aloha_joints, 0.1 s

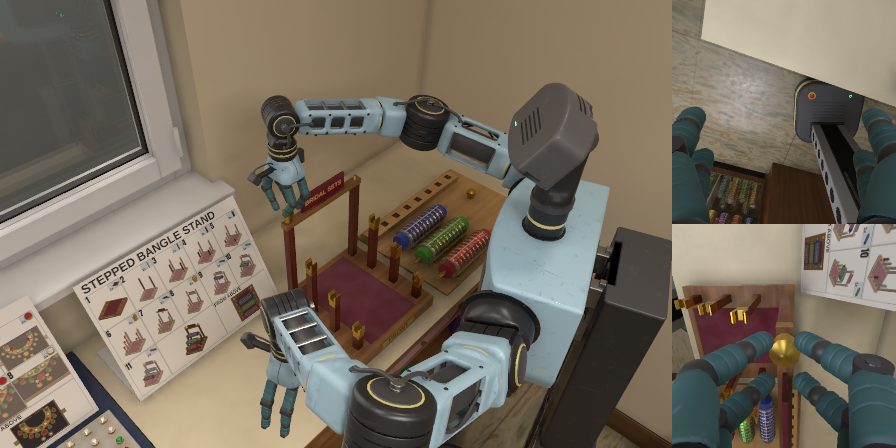R joints 100 9 -87 52 -85 100 -118, 578 -64 343, 0 0 -100, 95 -32 0, 15, tips 19 -15 131, 19 15 131, -19 15 131, -19 -15 131. L joints -16 120 11 129 -71 66 -48, 368 301 256, 0 0 -100, 0 -100 0, 112, tips 19 66 131, 19 -66 131, -19 -66 131, -19 66 131. Torso joints 812. Base. Camera 50 791 1174, 32 -67 -66, -90 -43 0
[-0.284, 2.103, 0.189, 2.250, -1.233, 1.159, -0.835, 1.00, 0.019, 0.066, 0.131, 0.019, -0.066, 0.131, -0.019, -0.066, 0.131, -0.019, 0.066, 0.131, 1.745, 0.161, -1.510, 0.914, -1.484, 1.745, -2.054, 0.13, 0.019, -0.015, 0.131, 0.019, 0.015, 0.131, -0.019, 0.015, 0.131, -0.019, -0.015, 0.131, 0.812, 0.000, 0.000, 0.000]

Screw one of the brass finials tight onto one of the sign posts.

[-0.285, 2.103, 0.190, 2.249, -1.233, 1.159, -0.835, 1.00, 0.019, 0.066, 0.131, 0.019, -0.066, 0.131, -0.019, -0.066, 0.131, -0.019, 0.066, 0.131, 1.726, 0.167, -1.510, 0.928, -1.498, 1.733, -2.437, 0.13, 0.019, -0.015, 0.131, 0.019, 0.016, 0.131, -0.019, 0.015, 0.131, -0.019, -0.015, 0.131, 0.812, 0.000, 0.000, 0.000]
